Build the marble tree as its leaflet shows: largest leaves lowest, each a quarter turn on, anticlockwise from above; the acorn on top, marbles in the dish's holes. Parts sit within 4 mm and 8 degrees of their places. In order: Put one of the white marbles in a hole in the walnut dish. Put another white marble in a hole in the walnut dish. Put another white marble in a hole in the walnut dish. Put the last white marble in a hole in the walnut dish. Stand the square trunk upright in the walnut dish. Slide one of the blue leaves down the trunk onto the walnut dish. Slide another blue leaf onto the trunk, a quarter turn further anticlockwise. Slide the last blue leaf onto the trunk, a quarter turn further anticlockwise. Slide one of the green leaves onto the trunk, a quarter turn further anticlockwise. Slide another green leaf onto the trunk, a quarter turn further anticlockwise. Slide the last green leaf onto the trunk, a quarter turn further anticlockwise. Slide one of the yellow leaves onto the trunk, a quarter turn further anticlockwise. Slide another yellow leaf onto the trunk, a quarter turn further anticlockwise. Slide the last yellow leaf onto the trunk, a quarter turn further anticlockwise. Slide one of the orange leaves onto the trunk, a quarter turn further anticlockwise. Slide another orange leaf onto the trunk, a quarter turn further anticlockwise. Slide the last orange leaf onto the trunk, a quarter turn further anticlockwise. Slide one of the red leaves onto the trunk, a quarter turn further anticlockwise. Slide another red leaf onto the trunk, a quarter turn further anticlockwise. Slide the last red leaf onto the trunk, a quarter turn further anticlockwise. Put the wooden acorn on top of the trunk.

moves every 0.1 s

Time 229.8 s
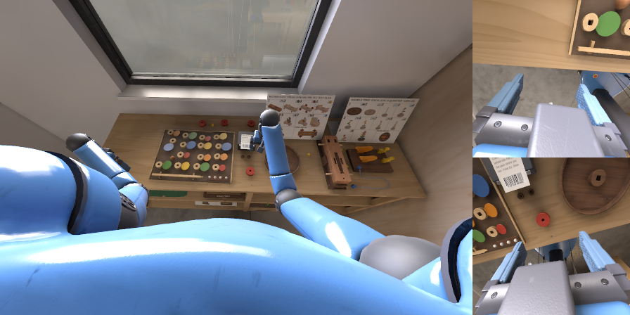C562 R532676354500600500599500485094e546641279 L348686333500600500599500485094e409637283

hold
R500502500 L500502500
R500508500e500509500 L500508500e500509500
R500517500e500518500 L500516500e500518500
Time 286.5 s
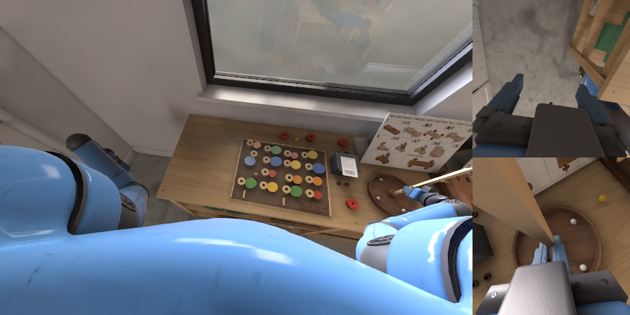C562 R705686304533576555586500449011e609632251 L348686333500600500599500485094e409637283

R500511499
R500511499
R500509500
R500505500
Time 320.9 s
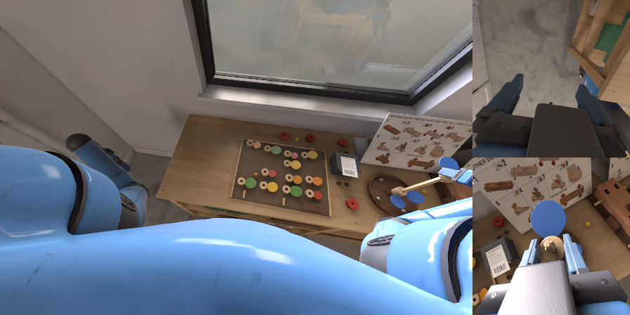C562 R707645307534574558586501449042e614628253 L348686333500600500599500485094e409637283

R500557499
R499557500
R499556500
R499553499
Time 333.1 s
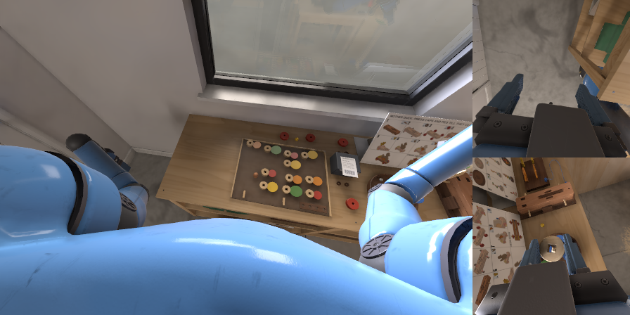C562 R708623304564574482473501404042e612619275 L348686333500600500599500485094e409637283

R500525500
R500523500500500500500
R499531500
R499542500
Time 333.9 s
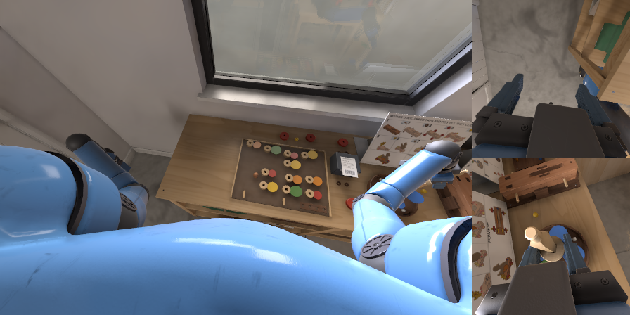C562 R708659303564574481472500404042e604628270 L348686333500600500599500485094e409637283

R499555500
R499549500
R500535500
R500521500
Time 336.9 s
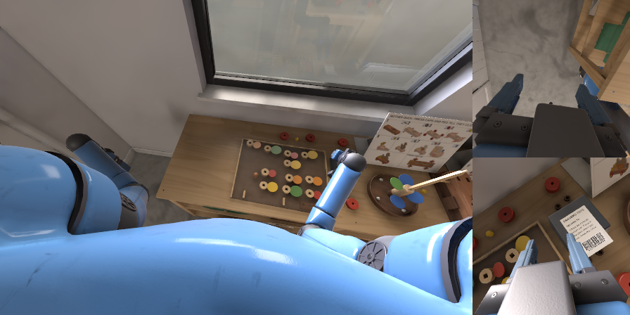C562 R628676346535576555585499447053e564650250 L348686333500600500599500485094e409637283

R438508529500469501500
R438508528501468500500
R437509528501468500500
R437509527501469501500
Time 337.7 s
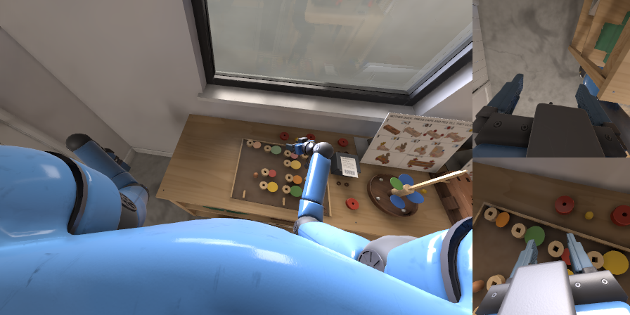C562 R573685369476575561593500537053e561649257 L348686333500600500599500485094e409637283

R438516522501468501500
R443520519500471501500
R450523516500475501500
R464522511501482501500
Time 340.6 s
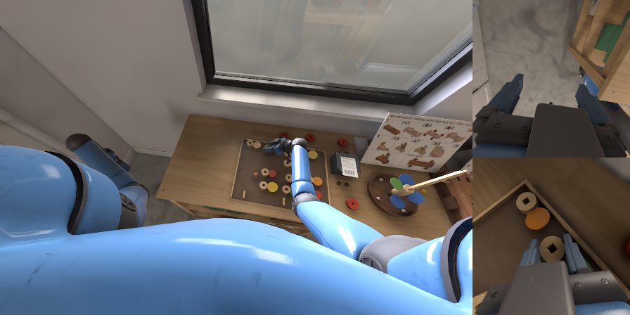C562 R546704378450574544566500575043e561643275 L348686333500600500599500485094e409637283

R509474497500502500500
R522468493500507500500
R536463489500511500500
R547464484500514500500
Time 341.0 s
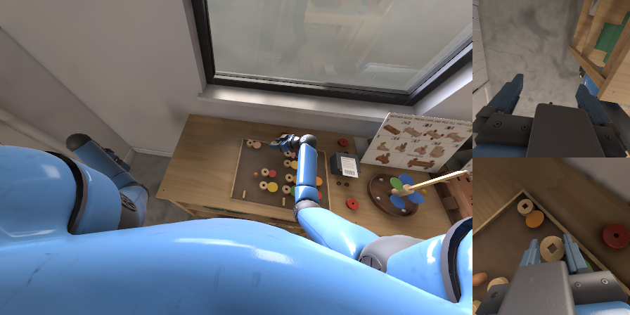C562 R556690375455574549573500568043e563645269 L348686333500600500599500485094e409637283

R553467481500516500500
R556470480500517500500
R557472479500519500500
R557473478500519500500
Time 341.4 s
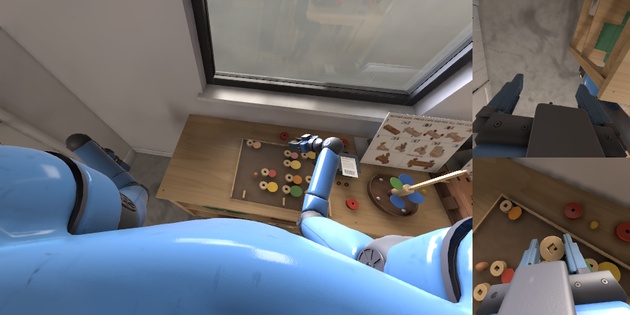C562 R580676366469574559588500547043e565648260 L348686333500600500599500485094e409637283

R558473477500519500500
R558474477500520500500
R559474476500520500500
R559474475500520500500
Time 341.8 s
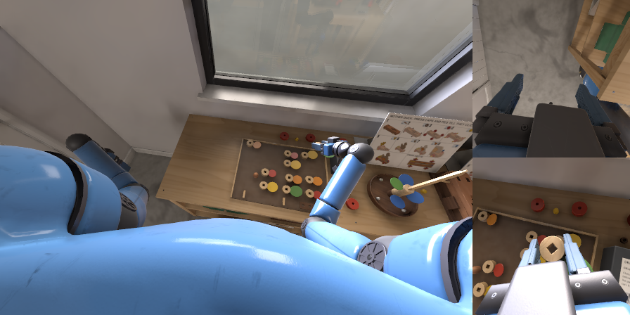C562 R605665355487574566598500519043e568648256 L348686333500600500599500485094e409637283

R559474475500520500500
R558473475500520500500
R558474475499520500500
R558474474499520500500
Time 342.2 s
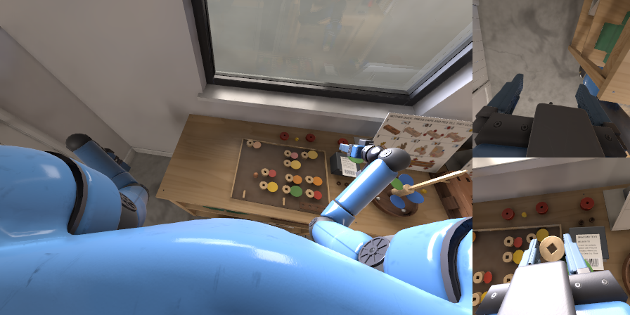C562 R630653344507574567599501489043e575647256 L348686333500600500599500485094e409637283

R558473473500520499500
R558472473500521499500
R558472473500521500500
R557473472500520500500
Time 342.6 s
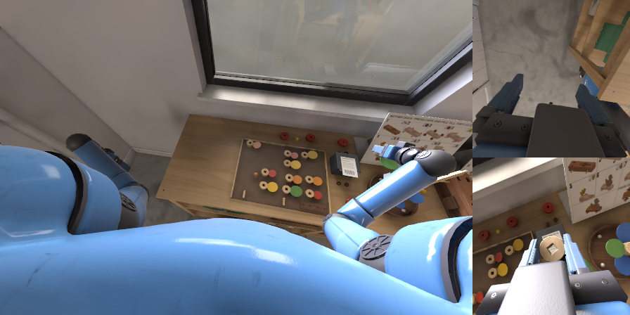C562 R655641332527574561591501459043e586643258 L348686333500600500599500485094e409637283

R557473471500520499500
R557472471500520500500
R556472471500520500500
R555472471499521500500
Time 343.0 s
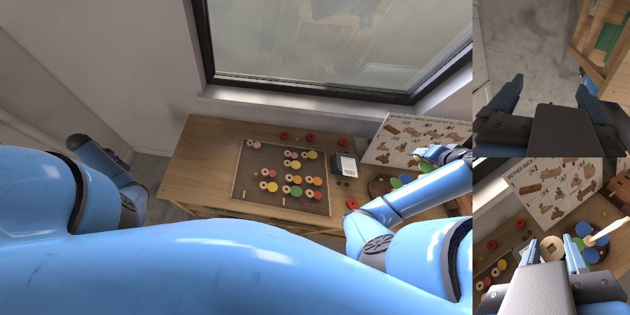C562 R680629319544574551575501434043e600636260 L348686333500600500599500485094e409637283

R554473471499520499500
R550475474500518499500
R543478477500516499500
R530484483500511500500
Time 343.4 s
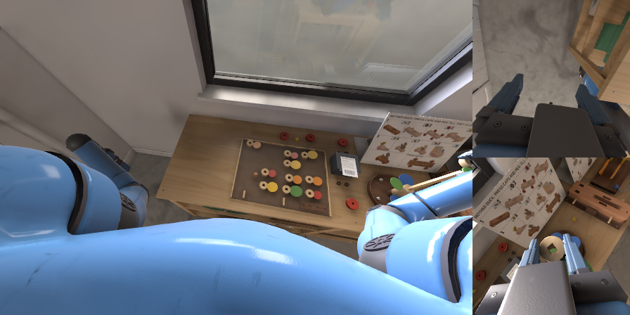C562 R702618307556574536554500416043e613626262 L348686333500600500599500485094e409637283

R517491490500507500500
R508496496
hold
hold
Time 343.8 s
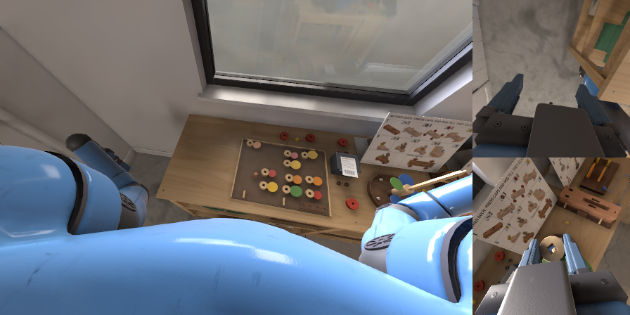C562 R707616305558574533549500413043e616623262 L348686333500600500599500485094e409637283

hold
R500507500
R500515501
R501522501
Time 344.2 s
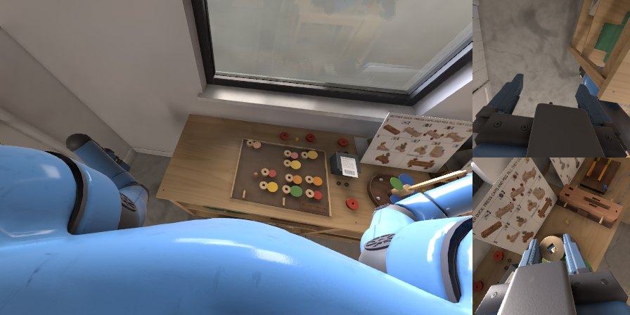C562 R707619305558574533549500413043e614624261 L348686333500600500599500485094e409637283

R500525501
R500525500
R500523500
R500527500
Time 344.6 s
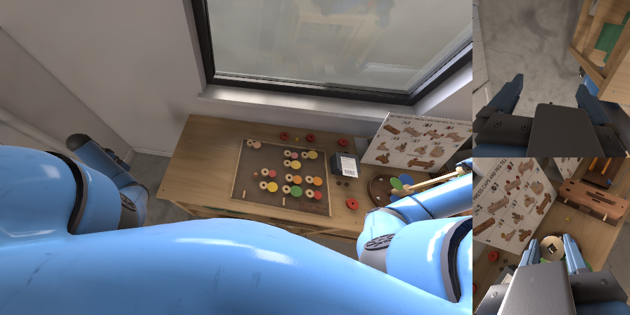C562 R707630305558574533549500413043e610628260 L348686333500600500599500485094e409637283

R500534500
R500545500
R500554500
R500558500
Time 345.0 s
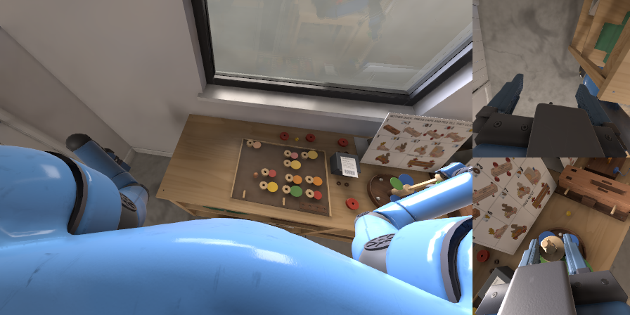C562 R707649305558574533549500413043e604634257 L348686333500600500599500485094e409637283

R500557499
R499553499
R499548500
R500534500
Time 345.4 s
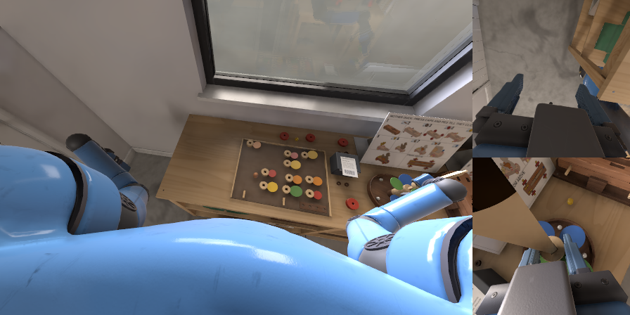C562 R707673305558574533549500413043e600637255 L348686333500600500599500485094e409637283

R500521500
R500509500
hold
hold
hold
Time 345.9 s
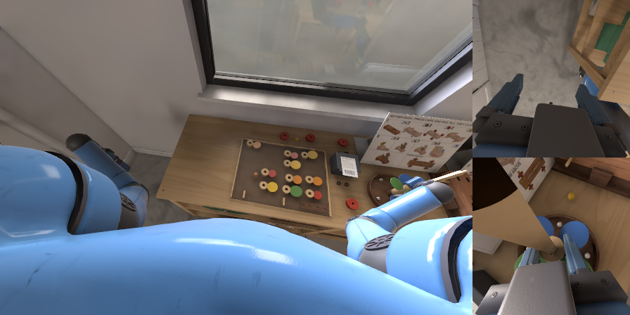C562 R707679305558574533549500413043e599637255 L348686333500600500599500485094e409637283

hold
R500500499500500500510
hold
hold
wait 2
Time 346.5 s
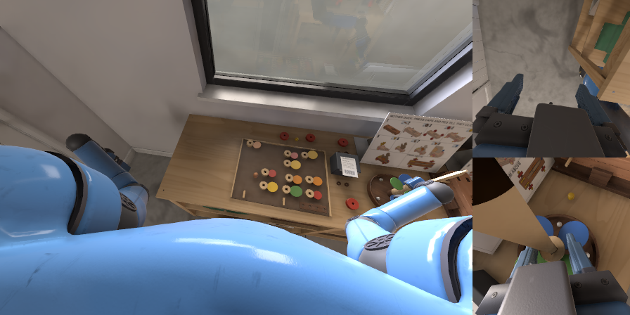C562 R707679305558574533549500413053e599637255 L348686333500600500599500485094e409637283

hold
R498497499
R495491497
R490486496
R485483495500501500500
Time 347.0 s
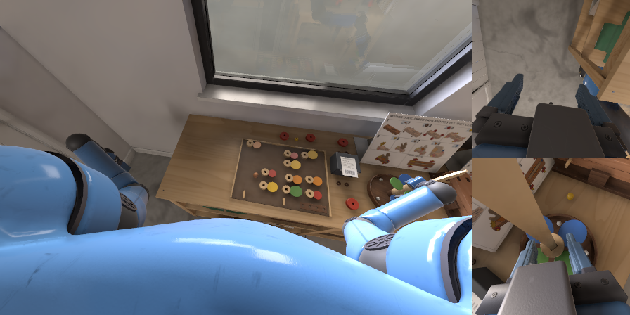C562 R705675304558574533549500413053e597639254 L348686333500600500599500485094e409637283

R473484496
R460487498
R448492501500501500500
R441498504
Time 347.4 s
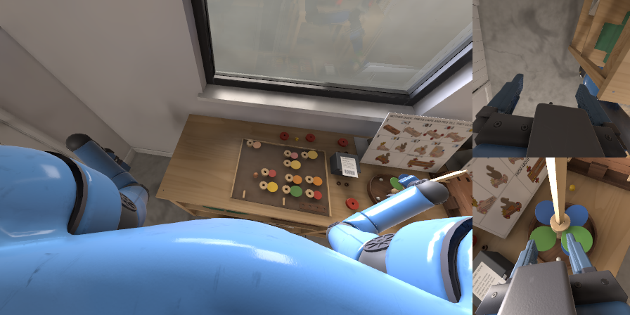C562 R688670303559574532547500412053e584646251 L348686333500600500599500485094e409637283

R437503506500501500500
R436507507
R437509507
R437510507
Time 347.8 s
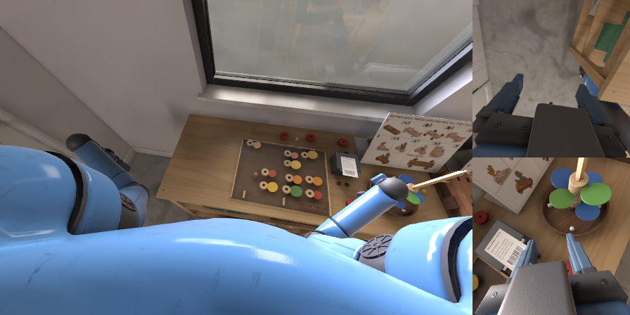C562 R661672306560574531546500411053e563651243 L348686333500600500599500485094e409637283

R437510507
R437511507
R438511506500499500500
R437512506500498500500
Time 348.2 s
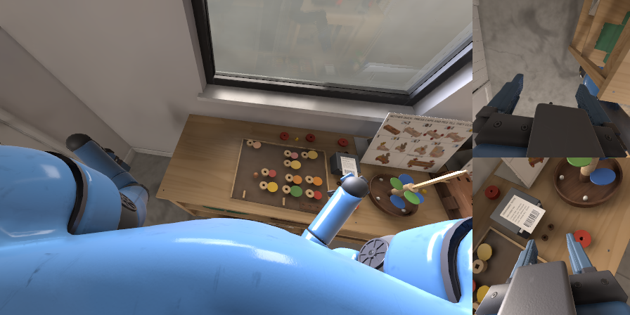C562 R633676309560574531547500412053e549652230 L348686333500600500599500485094e409637283

R437512506
R437513505500498501500
R437514505500497501500
R437515505500497500500
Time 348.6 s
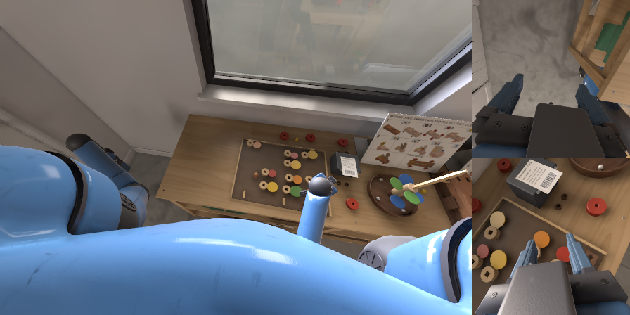C562 R605681311559574533549500413053e548649216 L348686333500600500599500485094e409637283

R438517505500497500500
R438520504500496501500
R443523503500496501500
R453526502500497501500
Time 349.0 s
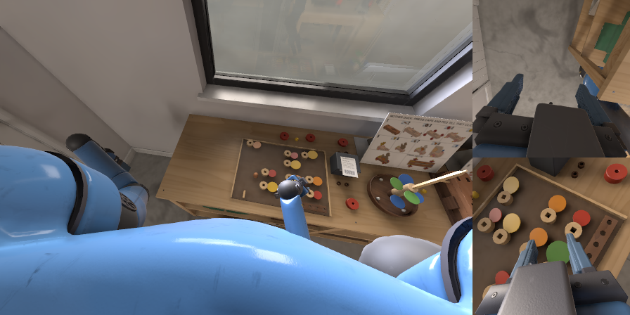C562 R579689313557574536553500415053e558649213 L348686333500600500599500485094e409637283

R466525502500498501500
R480520501
R491513501
hold
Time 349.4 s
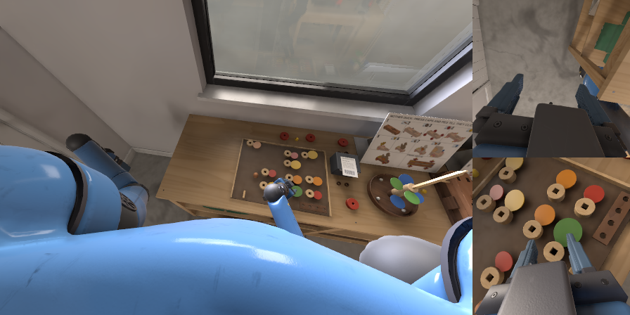C562 R569698313557574536554500416053e561649216 L348686333500600500599500485094e409637283

R499501500
R499500500500499500500
hold
hold
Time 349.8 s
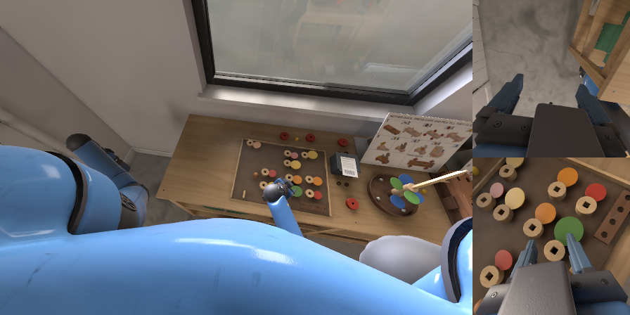C562 R569698313556574537555500416053e561649216 L348686333500600500599500485094e409637283

R500508499
R500515499
R500518500500499500500
R499517500
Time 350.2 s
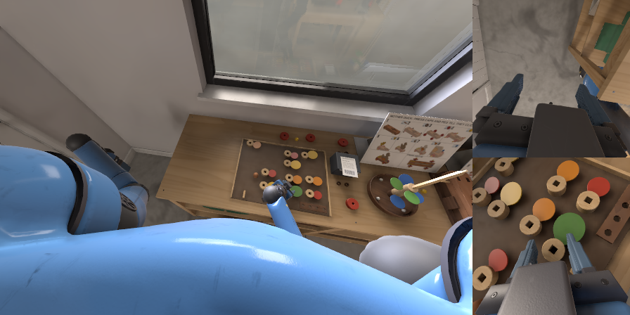C562 R569704313556574537555500417053e561649216 L348686333500600500599500485094e409637283

R499510500
hold
R500500500
hold
R500500499500500500460
R500500500500500500460
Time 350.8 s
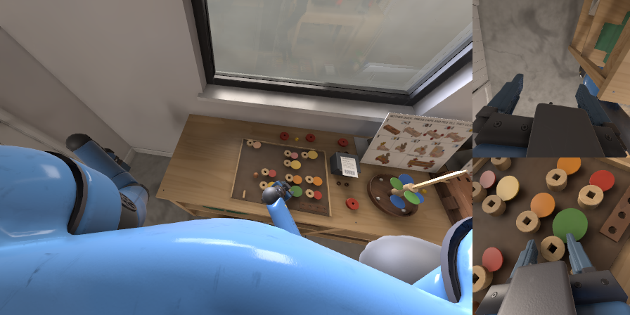C562 R569706313556574537556500417053e561649216 L348686333500600500599500485094e409637283

R500500500500499500460
hold
hold
R500499500500501500460
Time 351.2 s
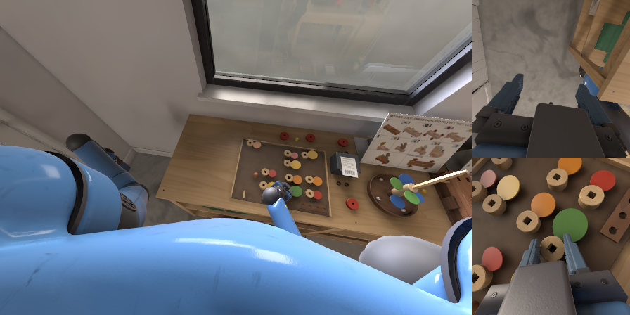C562 R569706313556574538556500417042e561649216 L348686333500600500599500485094e409637283

R500498500500501500490
R500493500500500500490
R501487500500500500490
R503479500
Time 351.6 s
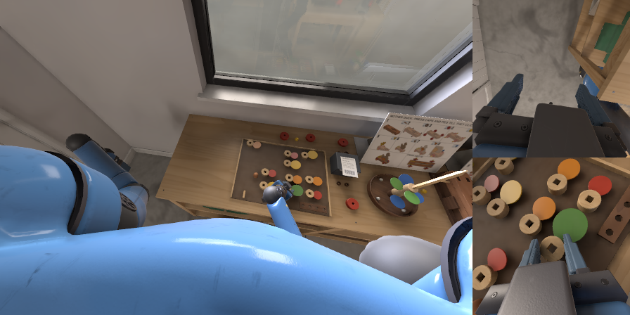C562 R569702313556574537556500417042e561649216 L348686333500600500599500485094e409637283

R508473499500501500500
R518466499500502500500
R529459500500504500500
R538456500500506500500
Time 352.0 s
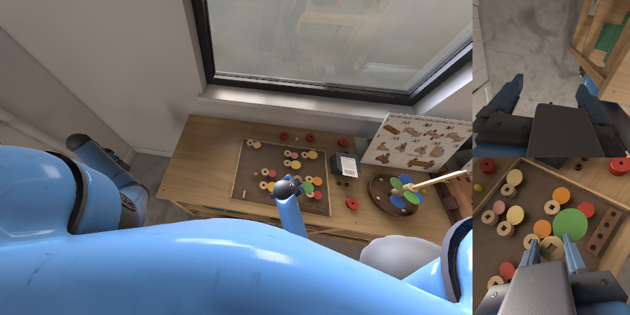C562 R578686313556575535552501415042e558649214 L348686333500600500599500485094e409637283

R543457499500506499500
R546459499500506499500
R548460499500507499500
R550461499500507499500
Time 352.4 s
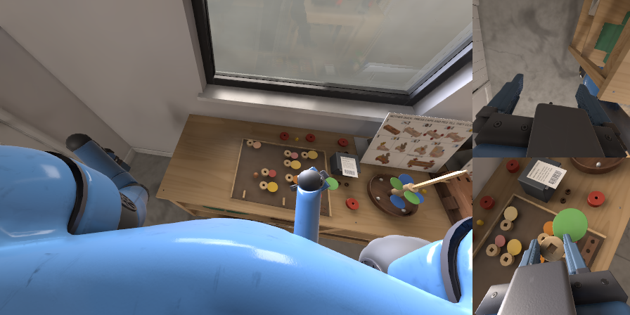C562 R599668312560575530544501410042e552650219 L348686333500600500599500485094e409637283

R550462498500506499500
R551462498500506499500
R552463498500506499500
R552465498499506500500
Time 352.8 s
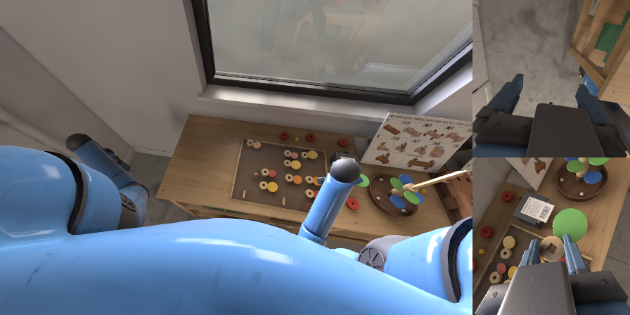C562 R621652311562574525536500407042e553652234 L348686333500600500599500485094e409637283

R552465498499505500500
R553466498500505499500
R554467498500505499500
R554468497500504500500
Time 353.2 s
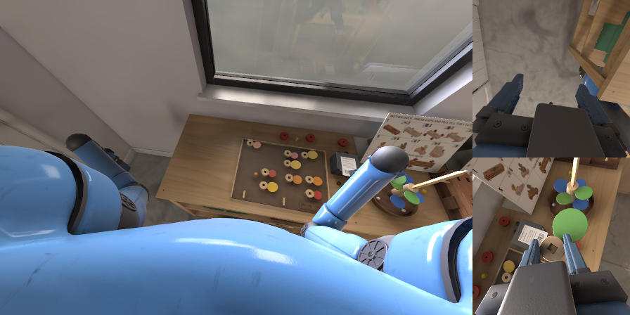C562 R644637310564574520530500405042e567649252 L348686333500600500599500485094e409637283

R555469497500503500500
R555472496500503499500
R556474496500503499500
R557476496500503500500
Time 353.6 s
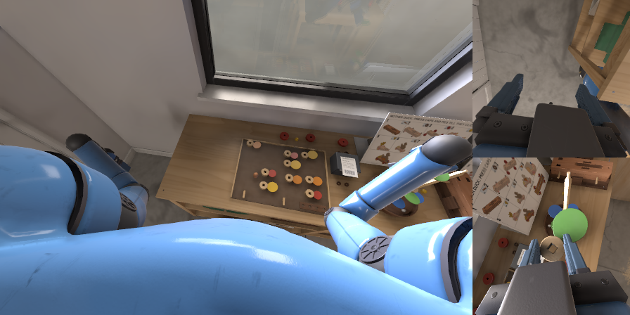C562 R669625308564575517526500403042e586641263 L348686333500600500599500485094e409637283

R558479495
R559484495500501499500
R559489495501501499500
R554495496
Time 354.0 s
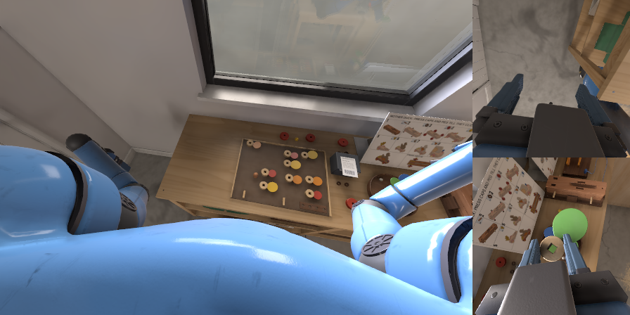C562 R695619306565575516524500403042e604630266 L348686333500600500599500485094e409637283

R545499496
R531501498
R519502499
R508502500
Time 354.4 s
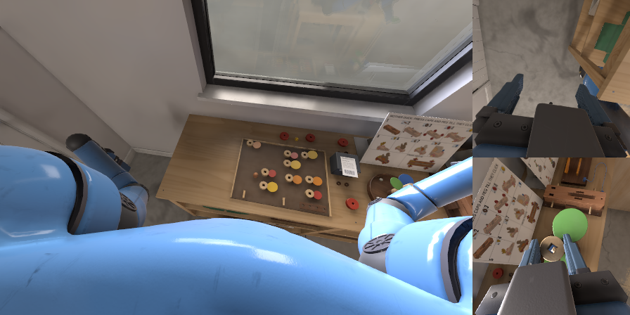C562 R708620304565574516524500403042e612624266 L348686333500600500599500485094e409637283

hold
hold
hold
R500507500
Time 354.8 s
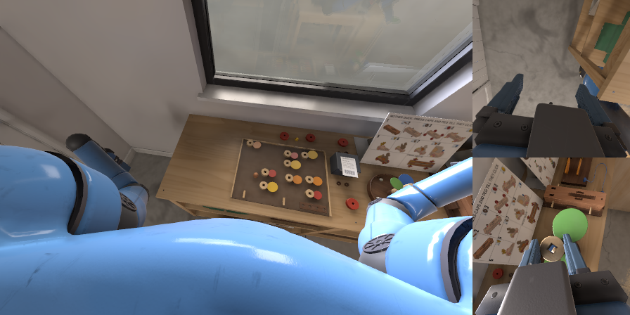C562 R708620305565574516524500403042e612624266 L348686333500600500599500485094e409637283

R499514500
R499518500
R499520500
R500523500
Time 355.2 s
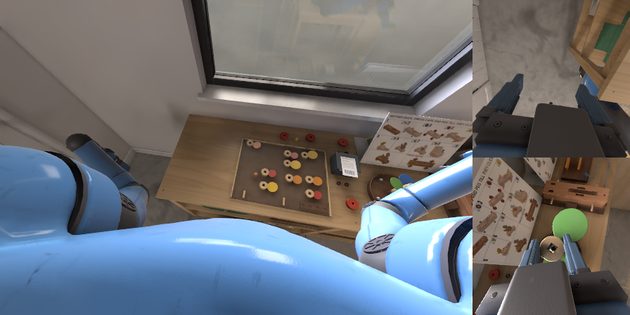C562 R707629305565574516524500403042e609627265 L348686333500600500599500485094e409637283

R500528500
R500538500
R500549499
R500555500
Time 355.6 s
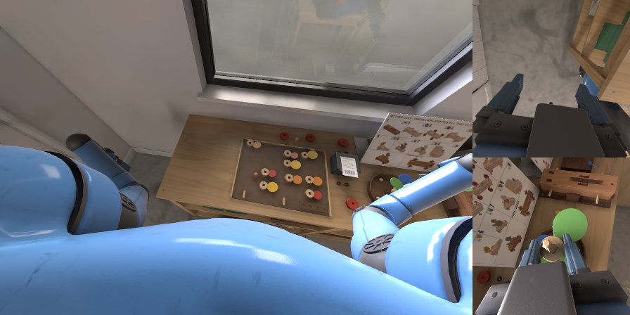C562 R708647305565574516524500403042e604632262 L348686333500600500599500485094e409637283

R499556500
R499553500
R499547500
R500534499
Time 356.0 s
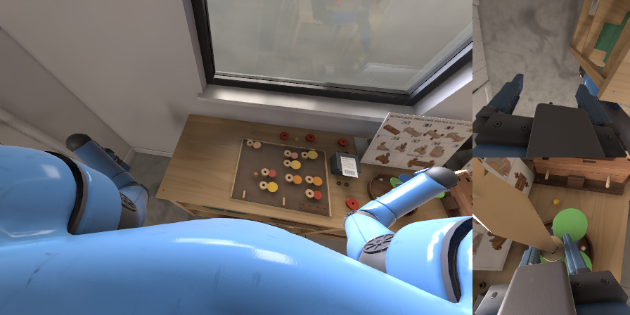C562 R707670305565574516524500403042e599636259 L348686333500600500599500485094e409637283

R500520499
R500509500
hold
hold
hold
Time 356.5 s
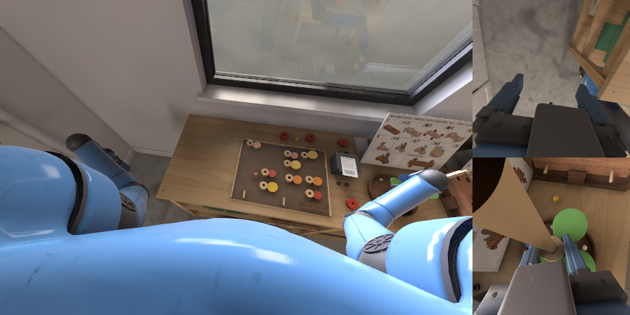C562 R707673305565574516524500403042e598637259 L348686333500600500599500485094e409637283

R500499500500500500511
hold
R500500499
hold
hold
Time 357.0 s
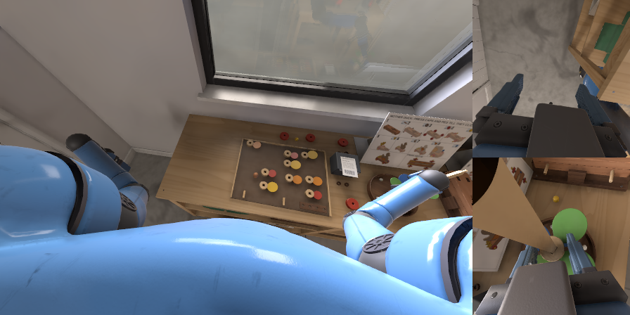C562 R707673305565574516524500403053e598637259 L348686333500600500599500485094e409637283

hold
hold
R498496500
R494491499
R488486499
